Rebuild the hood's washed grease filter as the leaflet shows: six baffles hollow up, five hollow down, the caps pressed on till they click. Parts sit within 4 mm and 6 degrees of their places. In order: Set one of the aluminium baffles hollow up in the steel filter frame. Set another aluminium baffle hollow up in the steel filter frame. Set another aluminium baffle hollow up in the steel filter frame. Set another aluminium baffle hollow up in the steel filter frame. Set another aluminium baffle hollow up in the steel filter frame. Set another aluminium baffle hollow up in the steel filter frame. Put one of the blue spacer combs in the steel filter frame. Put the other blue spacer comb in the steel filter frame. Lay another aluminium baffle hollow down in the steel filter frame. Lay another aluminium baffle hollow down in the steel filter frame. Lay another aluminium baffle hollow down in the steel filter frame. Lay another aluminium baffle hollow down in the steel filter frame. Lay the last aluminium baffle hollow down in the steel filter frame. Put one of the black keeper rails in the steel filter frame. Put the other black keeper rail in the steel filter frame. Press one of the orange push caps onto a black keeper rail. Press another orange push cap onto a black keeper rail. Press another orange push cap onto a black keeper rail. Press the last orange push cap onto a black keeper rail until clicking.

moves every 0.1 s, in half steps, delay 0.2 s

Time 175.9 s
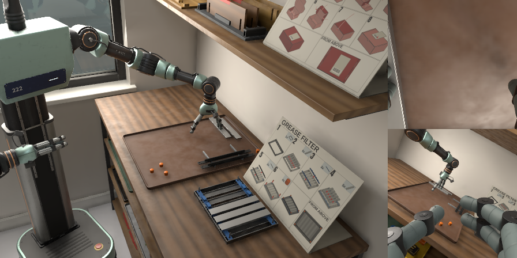C532 R390678510577501564555447435018t500482646i512517647m488517647e286696523 L521734626494600503408496461126t500576645i512423645m488425646e451660647

L471500489i500506503m500502501
L473500491i500507503
L477498493i500503501
L484486495i500499499
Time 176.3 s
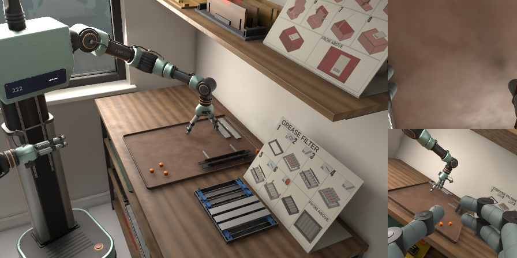C532 R390678510577501564555447435018t500482646i512517647m488517647e286696523 L516734624494600503408496461126t500576645i512426647m488426647e448658652

L490472497i500498499
L496450501
L498430501i500499500
L497440500
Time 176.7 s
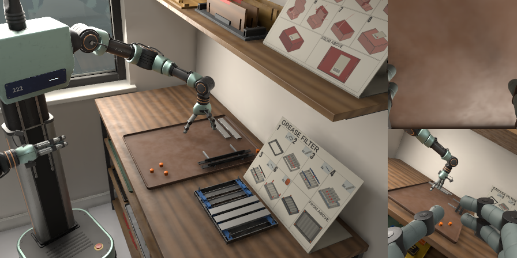C532 R390678510577501564555447435018t500482646i512517647m488517647e286696523 L514731623493600503408495461126t500575645i512427647m488426647e448655655

hold
hold
L498498501
hold
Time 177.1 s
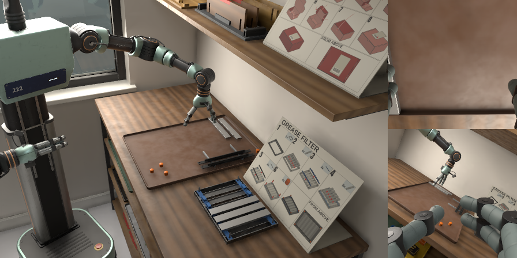C532 R390678510577501564555447435018t500482646i512517647m488517647e286696523 L514722623493600503408495461126t500575645i512426647m488426647e450646659

hold
hold
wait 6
L525496513500498493500t500498500i500502500m500501500
L558494529500498487500t500489500i500510500m500510500
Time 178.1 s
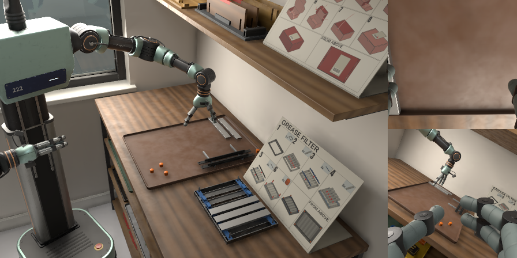C532 R390678510577501564555447435018t500482646i512517647m488517647e286696523 L514722623493600503408495461126t500575645i512426647m488426647e450646659

L587498547499500483500t500488500i500511500m500511500
L598502556501500482500t500489499i500511499m500510499
L581506549501500484500t500492499i500510499m500510499
L550506532503502490500t500494500i500511500m500511500
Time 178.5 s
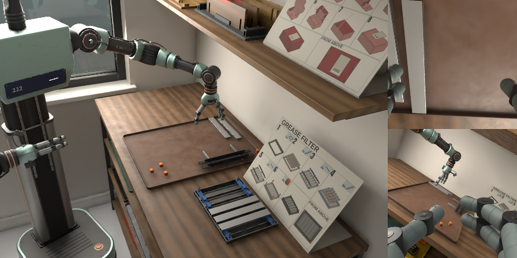C532 R390678510577501564555447435018t500482646i512517647m488517647e286696523 L528722631502600502408503461111t500564646i512437647m488437647e451650655

L521502517t500495500i500512500m500512500
L505496506502500496500t500495501i500512499m500512500
L498496501t500493500i500512494m500512495
Lt500492500i500513489m500512490
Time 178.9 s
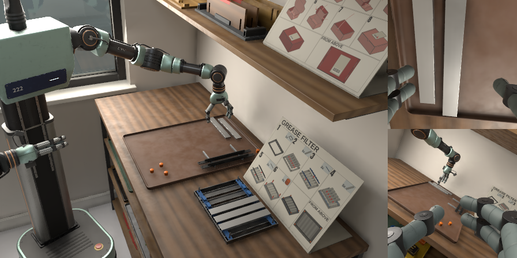C532 R390678510577501564555447435018t500482646i512517647m488517647e286696523 L538724636507600503408508461089t500556645i512450647m488450647e455654645

L497498500t500491500i500513486m500513485
Lt500491496i500511490m500511489
Lt500491492i500510495m500510494
Lt500491489i500502498m500502498
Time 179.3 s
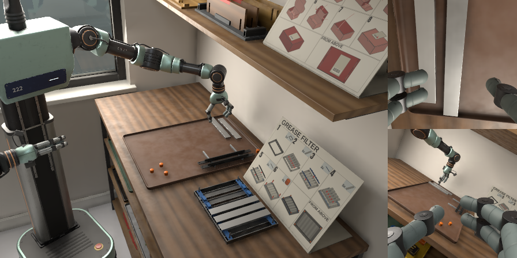C532 R390678510577501564555447435018t500482646i512517647m488517647e286696523 L538724636508600503408509461059t500545645i512469632m488469633e455654646

Lt500488487i500504499m500504499
Lt500490492
Lt500492496i500502500
Lt500498501m500501500
